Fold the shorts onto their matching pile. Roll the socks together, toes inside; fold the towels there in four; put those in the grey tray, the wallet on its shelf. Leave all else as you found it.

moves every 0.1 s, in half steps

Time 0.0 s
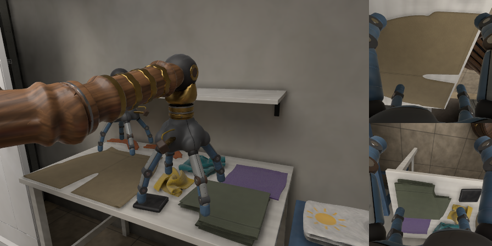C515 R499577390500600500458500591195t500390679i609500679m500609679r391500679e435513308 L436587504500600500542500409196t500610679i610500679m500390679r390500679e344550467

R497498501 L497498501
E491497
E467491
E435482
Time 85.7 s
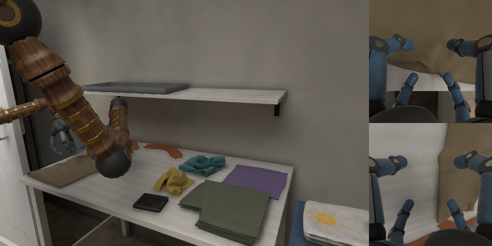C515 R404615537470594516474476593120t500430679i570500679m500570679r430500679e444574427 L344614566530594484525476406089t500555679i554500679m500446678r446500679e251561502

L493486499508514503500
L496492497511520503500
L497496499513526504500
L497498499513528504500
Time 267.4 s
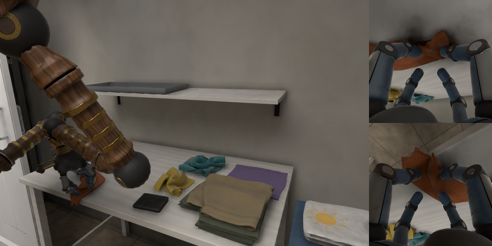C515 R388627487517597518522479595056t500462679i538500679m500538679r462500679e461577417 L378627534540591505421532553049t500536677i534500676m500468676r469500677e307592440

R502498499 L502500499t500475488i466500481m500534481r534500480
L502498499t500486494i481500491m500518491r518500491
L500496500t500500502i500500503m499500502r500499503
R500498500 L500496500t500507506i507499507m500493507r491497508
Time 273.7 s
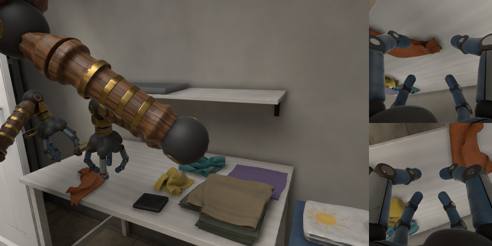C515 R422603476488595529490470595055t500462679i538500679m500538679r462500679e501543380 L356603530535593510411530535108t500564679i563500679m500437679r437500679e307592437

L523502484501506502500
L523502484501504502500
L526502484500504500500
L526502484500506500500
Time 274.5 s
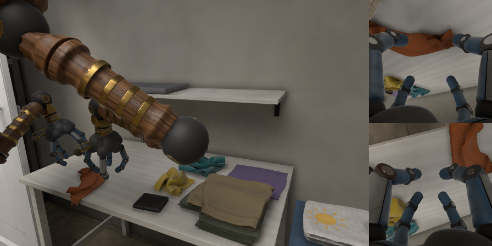C515 R422603476488595529490470595055t500462679i538500679m500538679r462500679e501543380 L369604523534594508414527543115t500567679i568500679m500433679r432500679e307591436

R497498499500500500500 L523504484500506500500
L523504484500506500500
L524504485501506502500
L526506484501506502500
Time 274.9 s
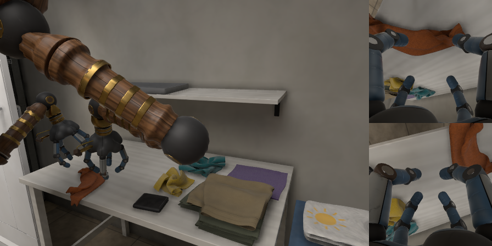C515 R422603476488595529490470595055t500462679i538500679m500538679r462500679e501543380 L375605519533594507416526547115t500567679i568500679m500433679r432500679e307591436

L523506484500508500500
L523506484502508499500
L524506485503506501500e505498497
L523508484501508502500
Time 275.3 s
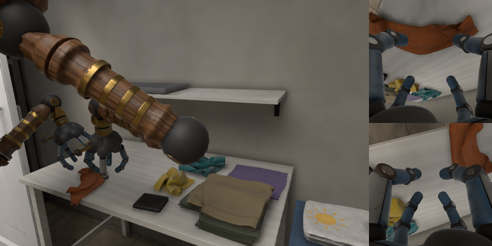C515 R422603476488595529490470595055t500462679i538500679m500538679r462500679e501543380 L380607516533594506418525552115t500567679i568500679m500433679r432500679e307591436

L521510484501508502500
L522510486501508502500
L522510486501508502500
L522512486500510500500
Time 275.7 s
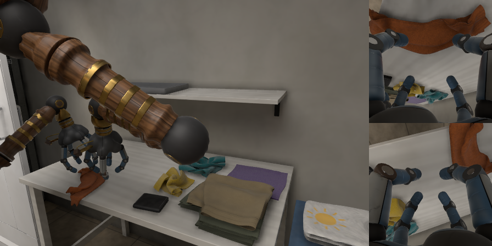C515 R422603476488595529490470595055t500462679i538500679m500538679r462500679e501543380 L386610513531595505421523557115t500567679i568500679m500433679r432500679e307591437

L521516484500510500500
L518518486
L515520490502502499500
L512524492502502499500
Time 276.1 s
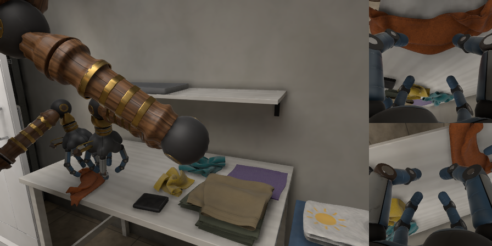C515 R422603476488595529490470595055t500462679i538500679m500538679r462500679e501543380 L390613510531595503424522561115t500567679i568500679m500433679r432500679e307591437

L508526494
L506528495
L506528495
L504524495
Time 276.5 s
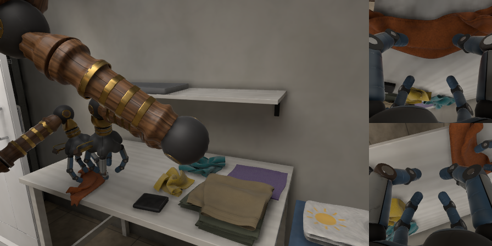C515 R422603476488595529490470595055t500462679i538500679m500538679r462500679e501543380 L393620509531595504424522562115t500567679i568500679m500433679r432500679e306591434

L503522496
L501516497
L500512496
hold
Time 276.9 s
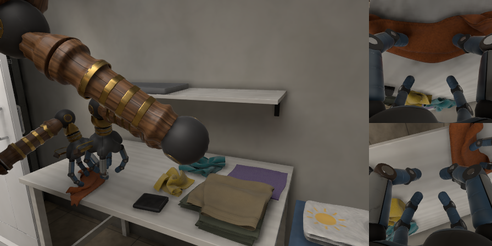C515 R422603476488595529490470595055t500462679i538500679m500538679r462500679e501543380 L394624508531595504425522562115t500567679i568500679m500433679r432500679e306591433

hold
hold
hold
L498500501
hold
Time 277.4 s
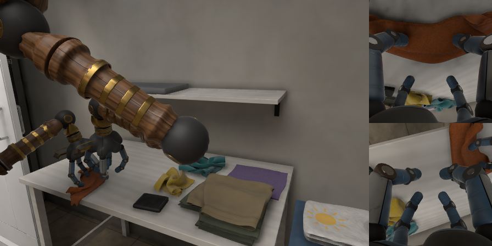C515 R422603476488595529490470595055t500462679i538500679m500538679r462500679e501543380 L394625509531595504424522562115t500567679i568500679m500433679r432500679e306591433

hold
hold
L497500499
hold
hold
L499500498
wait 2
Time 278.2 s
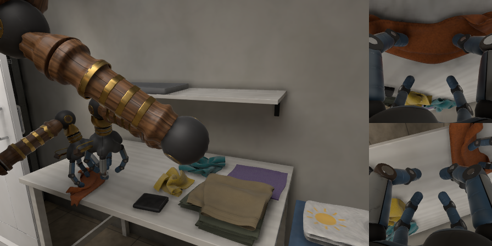C515 R422603476488595529490470595055t500462679i538500679m500538679r462500679e501543380 L394625508531595504424522562115t500567679i568500679m500433679r432500679e306591433

hold
hold
L497500499
hold
hold
L497500499
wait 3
L500500500
hold
L497500499
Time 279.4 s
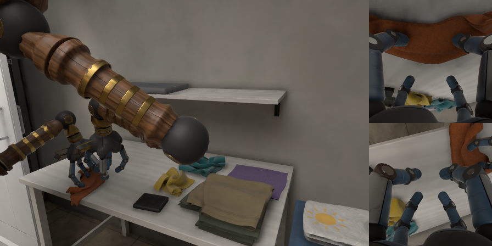C515 R422603476488595529490470595055t500462679i538500679m500538679r462500679e501543380 L394625509531595504424522562115t500567679i568500679m500433679r432500679e306591433

hold
L497500499
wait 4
L499500498
hold
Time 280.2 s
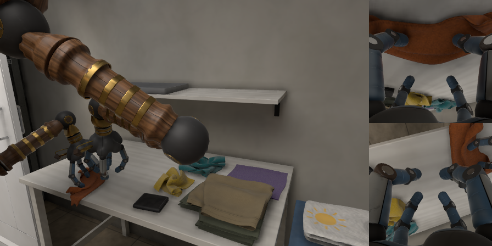C515 R422603476488595529490470595055t500462679i538500679m500538679r462500679e501543380 L394626508531595504424522562115t500567679i568500679m500433679r432500679e306591433

L497500499
hold
L498500501
hold
L497500499
hold
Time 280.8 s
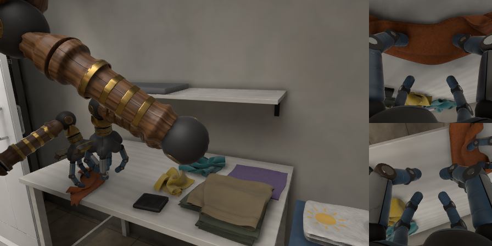C515 R422603476488595529490470595055t500462679i538500679m500538679r462500679e501543380 L394626509531595504424522562115t500567679i568500679m500433679r432500679e306591433

hold
L501498497
L504498498
L507500496500502500500
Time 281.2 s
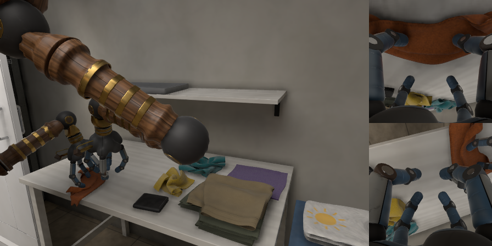C515 R422603476488595529490470595055t500462679i538500679m500538679r462500679e501543380 L395626508531595504424522562115t500567679i568500679m500433679r432500679e306591433

L509500495
L509498495500504500500
L510498497
L510500497500502500500
